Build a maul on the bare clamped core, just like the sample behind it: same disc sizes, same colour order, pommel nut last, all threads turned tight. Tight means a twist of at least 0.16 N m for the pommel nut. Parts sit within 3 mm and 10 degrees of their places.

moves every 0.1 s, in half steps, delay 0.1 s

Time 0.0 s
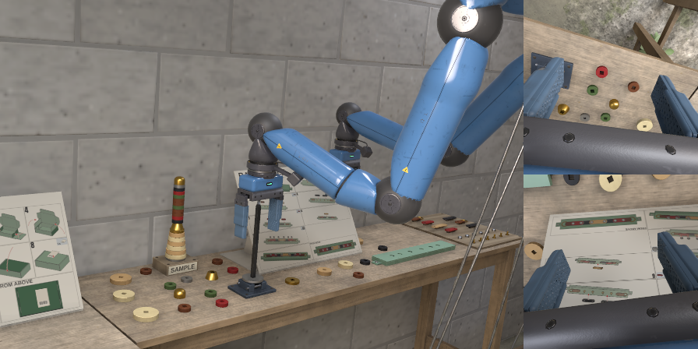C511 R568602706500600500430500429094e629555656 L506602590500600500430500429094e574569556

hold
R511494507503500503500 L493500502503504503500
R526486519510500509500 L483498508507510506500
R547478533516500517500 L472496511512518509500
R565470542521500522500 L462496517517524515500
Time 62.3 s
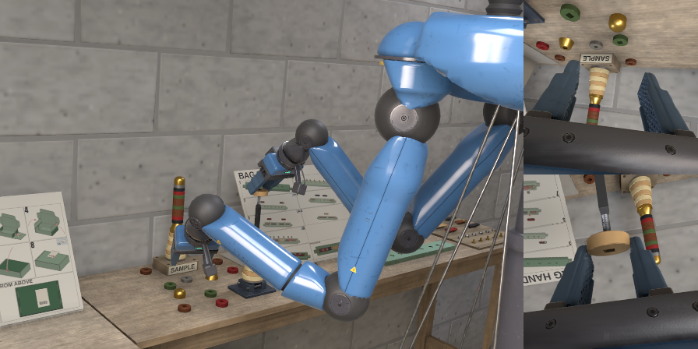C511 R505588638452569553426500433041e593600607 L468625600481569569404500473063e550614536

R501526498
R500534500
R500544500
R500554500
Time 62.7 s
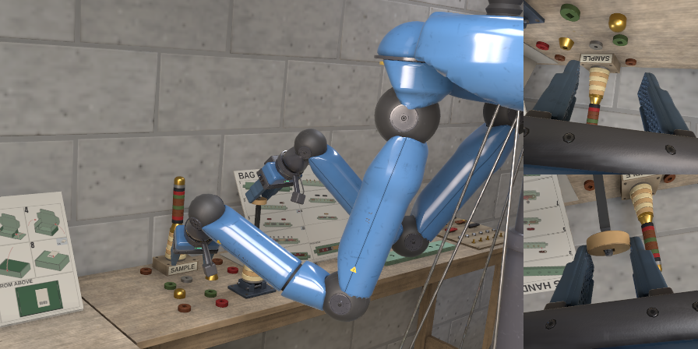C511 R504594638451569553426500433041e596602607 L468625600481569569404500473063e550614536

R500564500
R500570500500500500500
R500572500
R500574500
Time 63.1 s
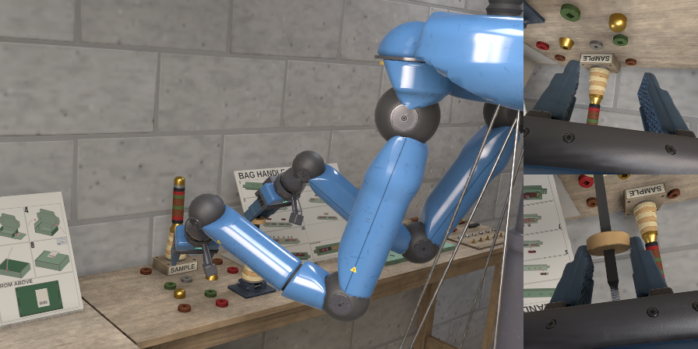C511 R505608638452569554426500433041e603606607 L468625600481569569404500473063e550614536

R501574498
R501568498
R501550498
R500528500500500500513
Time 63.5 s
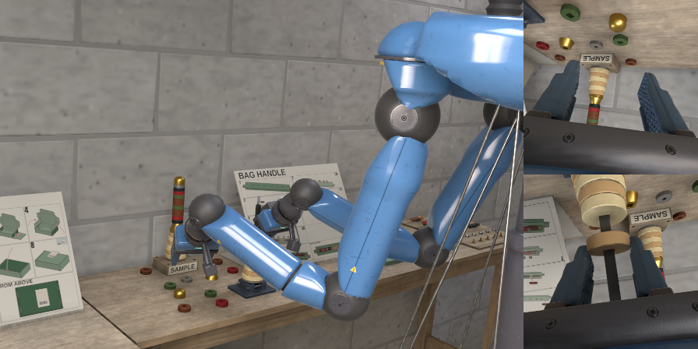C511 R505624638452569554426500433041e609609607 L468625600481569569404500473063e550614536

R500512500
hold
hold
hold
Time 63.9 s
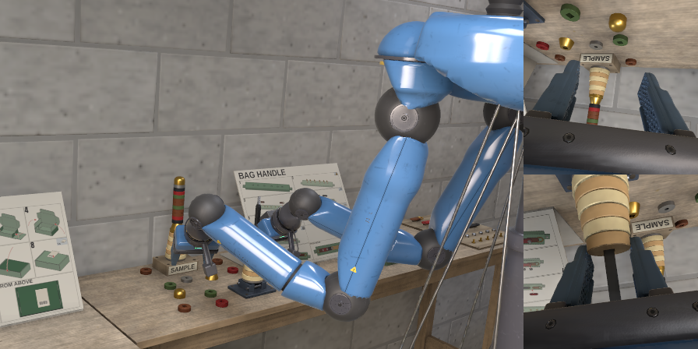C511 R505628638452569554426500433041e610609607 L468625600481569569404500473063e550614536

hold
hold
hold
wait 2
R516490488
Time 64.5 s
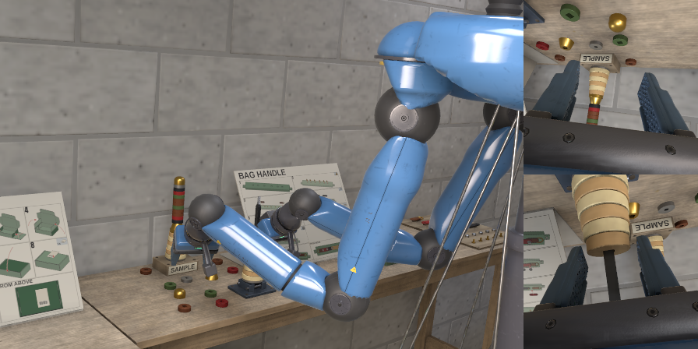C511 R504628638452569554426500433054e610609607 L468625600481569569404500473063e550614536

R533482478500496500500
R555486488500486500500
R573498505500478500500
R578510527500474500500
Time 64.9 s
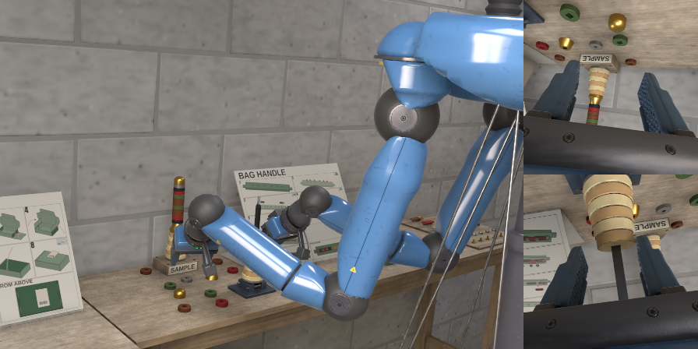C511 R511626635449569551429500430054e617612607 L468625600481569569404500473063e550614536

R572520542500472500500
R563528552500472500500
R555534556500474500500
R547544556500476500500
